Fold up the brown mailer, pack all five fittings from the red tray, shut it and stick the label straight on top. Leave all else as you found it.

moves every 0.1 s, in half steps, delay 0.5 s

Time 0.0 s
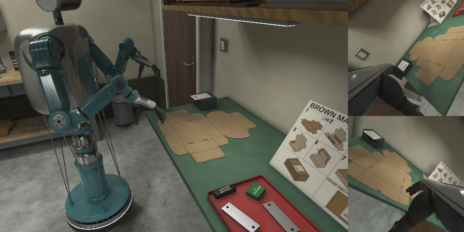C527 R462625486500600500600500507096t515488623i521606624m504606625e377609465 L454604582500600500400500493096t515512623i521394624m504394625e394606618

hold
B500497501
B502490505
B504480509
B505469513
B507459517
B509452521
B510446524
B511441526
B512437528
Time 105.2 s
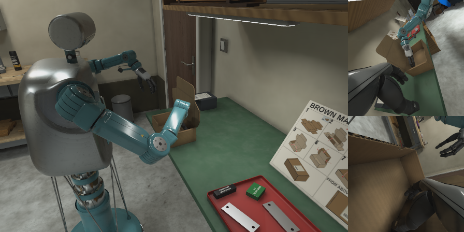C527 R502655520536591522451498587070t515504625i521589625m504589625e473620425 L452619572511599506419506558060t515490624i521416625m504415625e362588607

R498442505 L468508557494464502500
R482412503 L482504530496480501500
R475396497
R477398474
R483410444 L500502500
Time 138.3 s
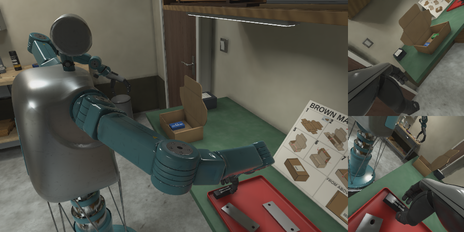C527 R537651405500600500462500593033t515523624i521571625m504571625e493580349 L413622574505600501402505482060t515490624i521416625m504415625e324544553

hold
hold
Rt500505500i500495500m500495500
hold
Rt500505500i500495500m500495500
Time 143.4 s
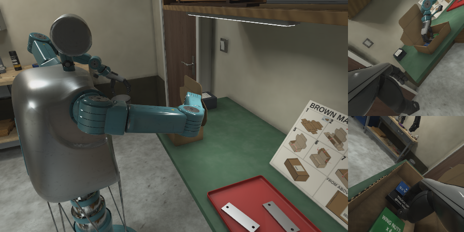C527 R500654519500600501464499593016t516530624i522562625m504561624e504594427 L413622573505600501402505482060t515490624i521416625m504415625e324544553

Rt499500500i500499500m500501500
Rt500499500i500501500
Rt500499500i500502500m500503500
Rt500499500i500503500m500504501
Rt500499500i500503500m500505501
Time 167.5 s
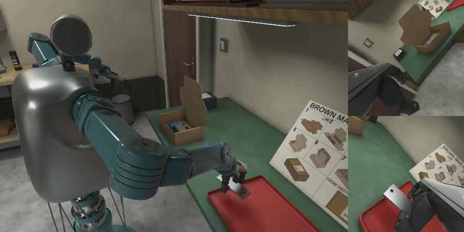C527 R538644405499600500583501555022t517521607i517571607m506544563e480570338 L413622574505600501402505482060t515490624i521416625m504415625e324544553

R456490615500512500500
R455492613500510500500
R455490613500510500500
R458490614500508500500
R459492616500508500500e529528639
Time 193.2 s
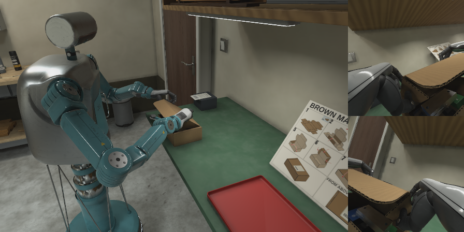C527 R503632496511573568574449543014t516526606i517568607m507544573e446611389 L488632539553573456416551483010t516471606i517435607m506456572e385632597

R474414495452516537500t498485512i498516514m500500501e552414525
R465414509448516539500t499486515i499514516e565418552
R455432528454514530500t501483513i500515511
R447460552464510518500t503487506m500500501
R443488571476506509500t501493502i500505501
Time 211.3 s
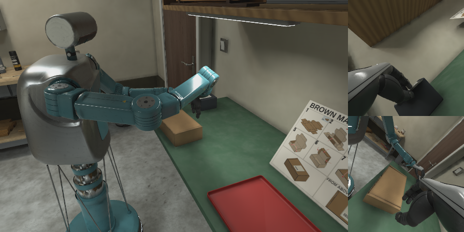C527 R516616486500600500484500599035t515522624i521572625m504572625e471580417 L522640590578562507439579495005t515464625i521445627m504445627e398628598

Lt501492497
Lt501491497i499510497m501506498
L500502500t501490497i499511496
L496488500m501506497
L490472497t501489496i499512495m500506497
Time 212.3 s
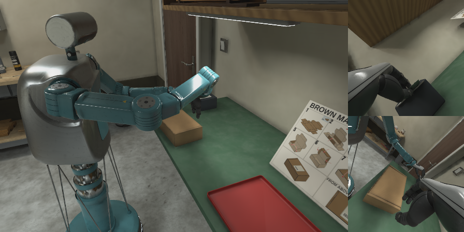C527 R517617486499600500484500599035t515522624i521572625m504572625e471580417 L522637590578562507439579495000t515459624i520448625m505448625e398626600

L474444488e492462531
L477442472e500468523
L480442452e511480511
L477444428500498500500e522496496
L473450407e533514481
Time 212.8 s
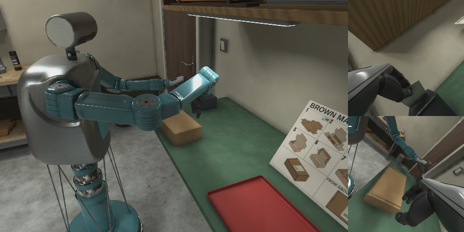C527 R517617486499600500484500599035t515522624i521572625m504572625e471580417 L516623588578562507438579495000t515459624i521449625m504448625e395618609

L470470394497496499500e543534460
L472488387496496500500e546548442
L473498384496494500500e548556424
L473502384496494501500e548556413
L473504384496494501500e545552404
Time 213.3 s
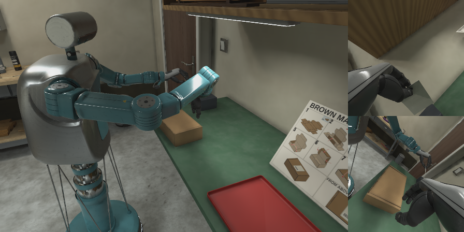C527 R516617486499600500484500599035t515522624i521572625m504572625e471579417 L510610576578562507439579494000t515458624i522449625m504448625e397613612

L473504384496494500500e540546397
L473504384497494499500e534540393
L474508386498496501500e530532392
L478516397498496501500e519524403
L484524412496496500500e508518420
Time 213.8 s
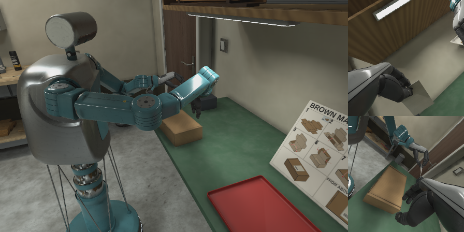C527 R516617486499600500484500599035t515522624i521572625m504572625e471579417 L503607547578562509439578488000t515458624i522449625m504448625e408625596

L496536444
L505540474
L506528493
L502510499500500500500
L500502500
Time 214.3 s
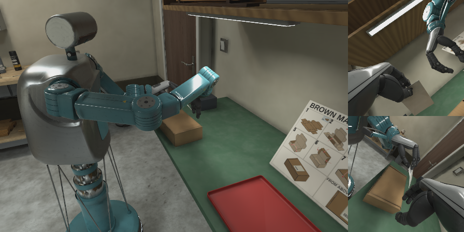C527 R517617486499600500484500599035t515522624i521572625m504572625e471580417 L496610518578562511440578483000t515458624i522449625m504448625e417635569

hold
hold
L499508498492488497500
L499518496484476491500
L499526496486480492500
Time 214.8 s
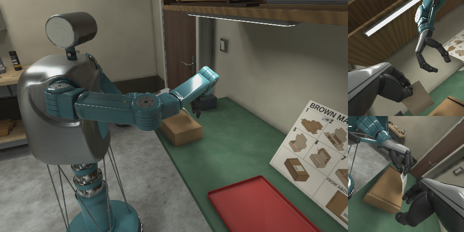C527 R516617486499600500484500599035t515522624i521572625m504572625e471580417 L497616513578562511440578482000t515458624i522449625m504448625e416637563

R499500503 L499526498
R494504519 L493526498
R489510538 L485526493
R483514556e504500528 L479528491e486506503
R479516568 L479528491e486506503
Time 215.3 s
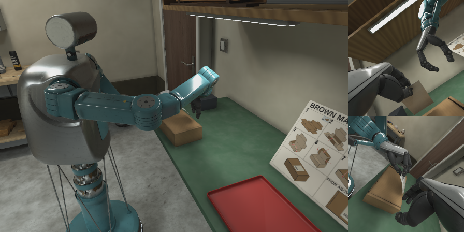C527 R516617486499600500484500599035t515522624i521572625m504572625e471580417 L497619512579560515446579470000t515458624i522449625m504448625e413639557

R475518580 L482528492501500497500e486506503
R472522585 L485530493
R473530581 L487530494502500495500
R476540571 L490528495503500492500
R482550549 L492524495503500492500
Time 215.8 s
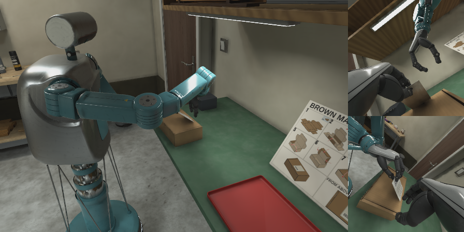C527 R513619496499600500484500599035t515522624i521572625m504572625e472580423 L493626511579560515446579469000t515458624i522449625m504448625e410641558

R489554528 L492522497502500495500
R493548511 L495518498503500497500
R496538501 L497514499503500497500
R500526500
R500518500
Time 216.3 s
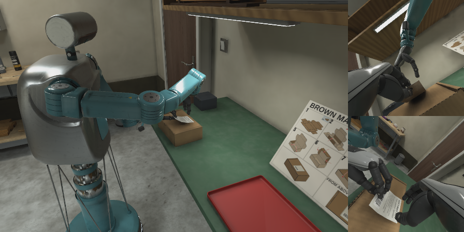C527 R507628515499600500484500599035t515522624i521572625m504572625e472584435 L490633509582555517451582471000t515458624i522449625m504448625e406642559

R500514500
R500512500
R500510500
R500512500
hold
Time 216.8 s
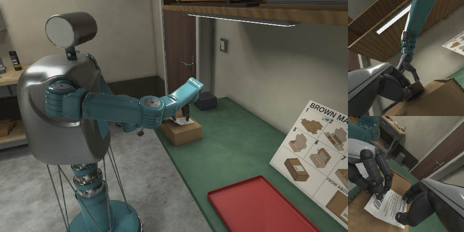C527 R506637517499600500484500599035t515522624i521572625m504572625e471589436 L489636509583553518453584472000t515458624i522449625m504448625e405643559

Rt499501501 Li498512495m501507497
Rm500501501
Ri500501501
hold
Lt501492497i498506497m500504498
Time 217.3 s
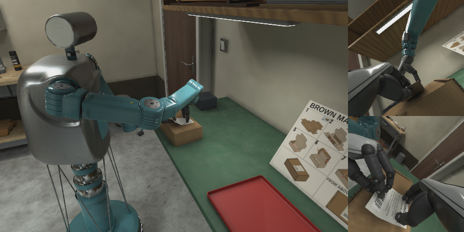C527 R506638517500600500484500599035t516521624i521571625m504571625e471590437 L489636509583553518453584472000t515458624i522449625m504448625e405642559

Lt499500500i500500499m499500500
Lt500501500i500499500m500499500
Rt499501499i500500499m500502501 Lt500501500i501498500m500498500
Lt500502500i500498500m501497500
Lt500503500i500497500m500497500
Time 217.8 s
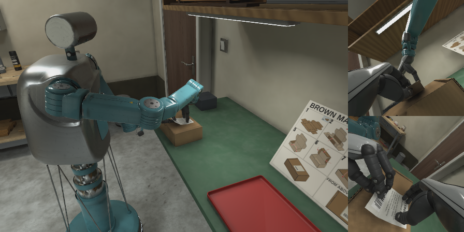C527 R506638517500600500484500599035t515521625i521572626m504571625e471590437 L489636509583553518453584472000t515459624i522449625m505448625e405642559

Lt500509500i500492501m500492500
Lt500510500i500492501
Lt500509500i499494500
Ri500500501 Lt501506500
Rm500503502 Lt501504500
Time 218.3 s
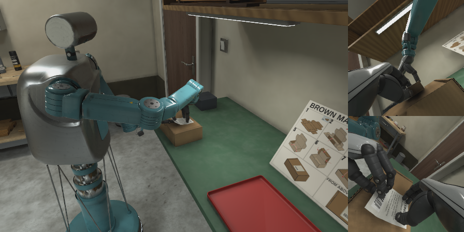C527 R506638517500600500484500599035t515521624i521571625m504571625e471590437 L489636509583553518453584472000t515461624i522446625m505445625e405642559

Lt501502500
hold
Rm500504502 Lt501500501
Ri500501500 Lt501499501
Lt501498500
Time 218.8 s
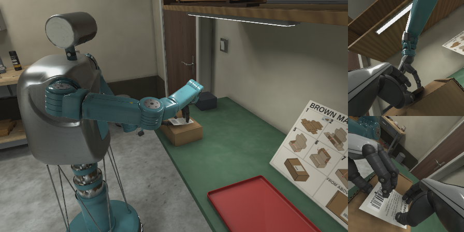C527 R506638517500600501484499599035t515521624i521572625m504571625e471590436 L489636509583553518453584472020t515472624i521438625m505438625e405642559

Rm500505501 L497498499t501497500
Rt501500500 L494494496
Rm499505502 L485494493t501498500
Rm499505502 L476494488
Rt500499501 L469496486
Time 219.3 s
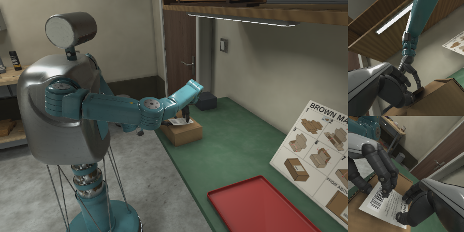C527 R506638517500600501484499599034t515522624i521571626m504571625e471590436 L489636509583553518453584472020t515473625i521438625m505438625e405642559

L471494485499502503500
L484486497501508513500t499499500e498498511
L497470508504516526500e510494526
Rt499498500 L502454516505526541500e520490531
L500446523505532547500e531484531
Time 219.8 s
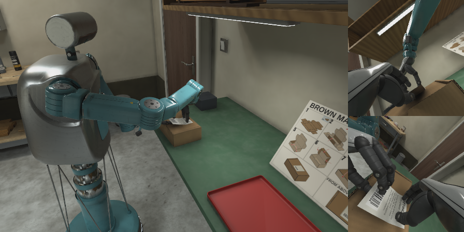C527 R506638517500600501483499599034t516522624i521572626m504572625e471590436 L486635507583553518453584472017t516470625i521438625m505438625e404643558

L496448546505532547500e537478546
Rm500505502 L493456573509526546500e538470556
L494468596514508553500e553464538
L494478607518494559500e564462516
L494488607506508555500
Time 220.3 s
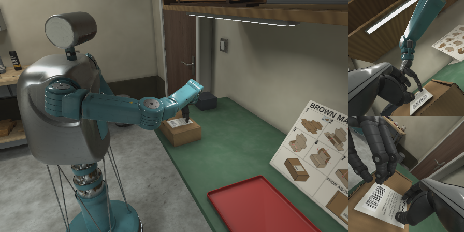C527 R506638517500600501484499599034t516522625i521572626m504572625e471590436 L482628508571570508432571482016t515469625i521438625m505438625e404642561

Rt498498500m500505502 L492490603486530548500
L488490609477538530500
L485488617477534507500
L483488620486520490500
Rt499499500 L481490620497506486500e414500556
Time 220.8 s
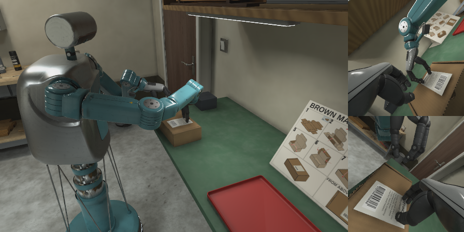C527 R506638517500600501484499599035t516522624i521572626m504572625e471590436 L479619532530595507405530498016t515468625i521438625m505438625e417633573

L483490613506498487500e428496542
L487492606511494489500e443492536
L489494590511494496500e463488531
L492494569507498502500
L497496544502502506500
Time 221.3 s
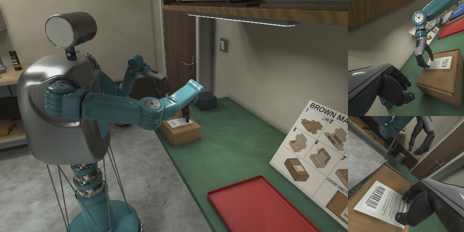C527 R506638517500600501484499599036t515521624i521572626m504572625e471590436 L474616562523597488405525517016t515468625i521438625m505438625e400632592

Rt499500500 L499498520
hold
hold
hold
Rt499500500
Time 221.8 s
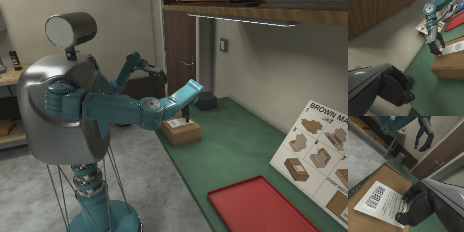C527 R506638517500600501484499599036t515521624i521572626m504572625e471590436 L471614582527596495405527517016t515468625i521438625m505438625e391630598

Rt500501500
L503504501
hold
L503504501
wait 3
R501502497
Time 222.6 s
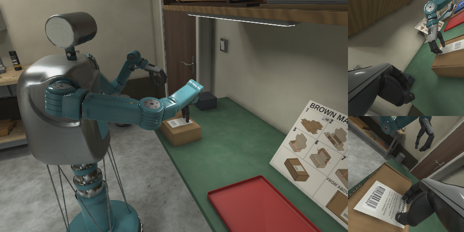C527 R506638517500600501484499599035t515521624i521572626m504572625e471590436 L471615583525597495405526518016t515468625i521438625m505438625e391629600

R501492497e503486497
R499482498
R492476497500502500500m500501500
R468482484m500497499
R448492475m500496498
R454510479
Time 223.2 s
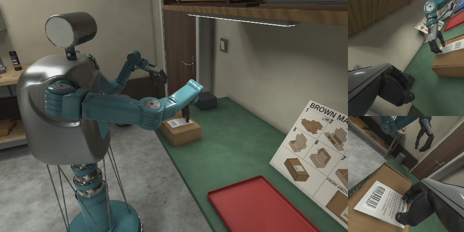C527 R506638517500600501484499599036t515522624i521572626m504573626e471589436 L471615583525597495405526518016t515468625i521438625m505438625e391629600

R477524490
R493530498m500499500
R500526500
R500516500
hold
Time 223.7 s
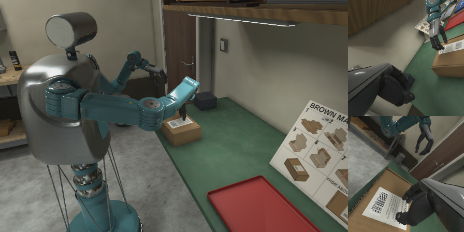C527 R500634514500600500484500599036t515522624i521572626m504574626e472588429 L471615583525597495405526518016t515468625i521438625m505438625e391629600

R499502498
R499490498t501500500
R499480498
R495474498
R469480486
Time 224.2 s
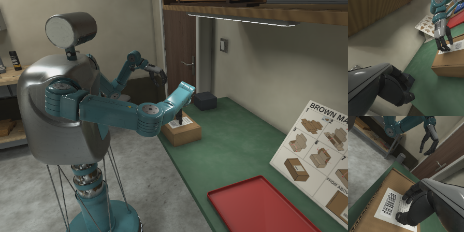C527 R497639513500600501484499599034t515522624i521572626m504572625e471591426 L471615583525597495405526518016t515468625i521438625m505438625e391629600

R446492476e496492455
R454510479
R477522490
R493530498
R498526501
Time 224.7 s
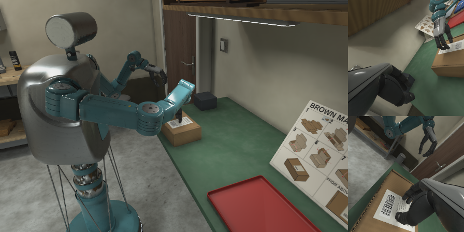C527 R497635512500600500484500599035t515522624i521572626m504572625e471590426 L471615583525597495405526518016t515468625i521438625m505438625e391629600

R500516500
R499510498
Rt499499500
R499506498
R499494498m500501501
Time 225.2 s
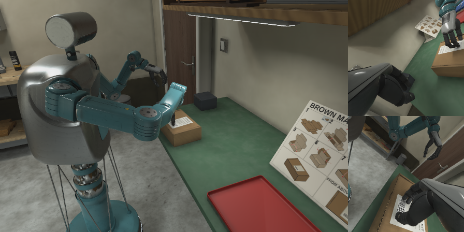C527 R488639509500600500485500599035t516522624i521572626m504572625e470591419 L471615583525597495405526518016t515468625i521438625m505438625e391629600

R499476498
R502460499m500501500
R503452497
R508450482500504500500
R517448466502510499500
R528456444502516499500m500499500
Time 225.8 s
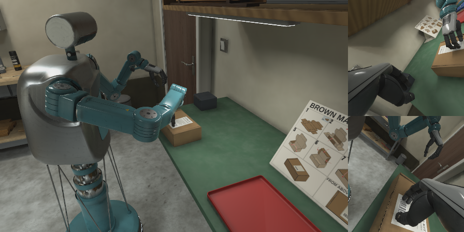C527 R488639509500600500484500599035t515522624i521572626m504572625e470591418 L471615583525597495405526518016t515468625i521438625m505438625e391629600

R534468432504520500500e485480437
R537474424504522500500
R539476421504522500500
R539476421504520500500
R537476422503520501500
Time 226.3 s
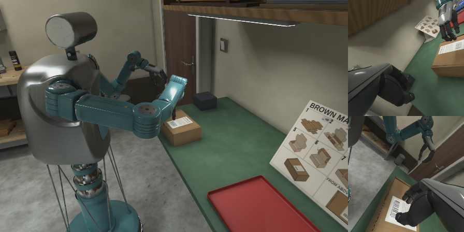C527 R490627505500600501488499599036t515521624i521572626m504573625e470586415 L471615583525597495405526518016t515468625i521438625m505438625e391629600

R537476424502522499500
R537478428504520499500
R532480437504518500500
R528482444503516501500
R522488455502512499500e485488478
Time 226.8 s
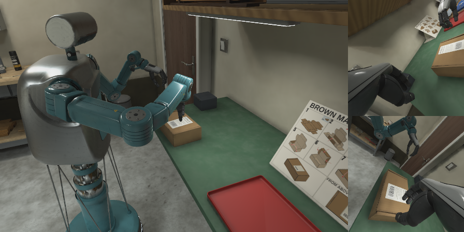C527 R500619486501600505506495600035t515521624i521572626m504572625e465582399 L471615583525597495405526518016t515468625i521438625m505438625e391629600

R516490468502508499500
R508494482500506500500
hold
hold
hold
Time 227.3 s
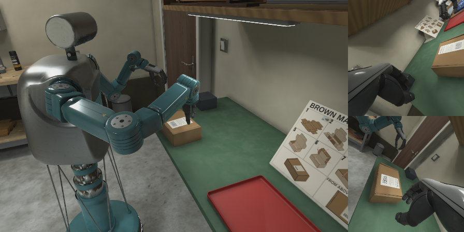C527 R509613467502600508525492597035t515521624i521572626m504572625e458580387 L471615583525597495405526518016t515468625i521438625m505438625e391629600

hold
hold
hold
hold
hold
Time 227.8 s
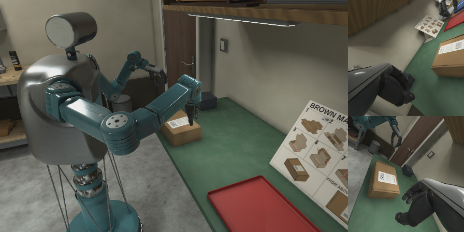C527 R511612464502600508528491596035t515521624i521572626m504572625e457579386 L471615583525597495405526518016t515468625i521438625m505438625e391629600

hold
hold
hold
hold
hold
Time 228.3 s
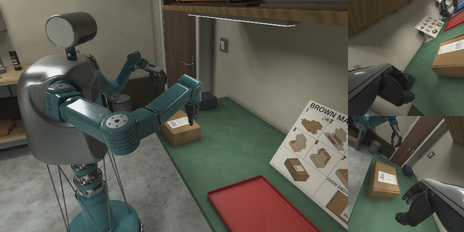C527 R510612464502600508528492596035t515521624i521572626m504572625e457579386 L471615583525597495405526518016t515468625i521438625m505438625e391629600

hold
hold
hold
hold
hold
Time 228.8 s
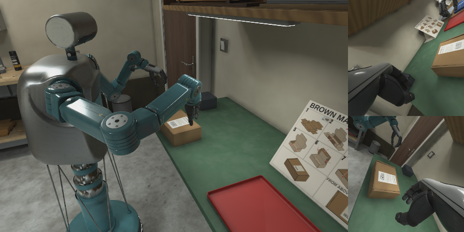C527 R510612464502600508528492596035t515521624i521572626m504572625e457579386 L471615583525597495405526518016t515468625i521438625m505438625e391629600

done
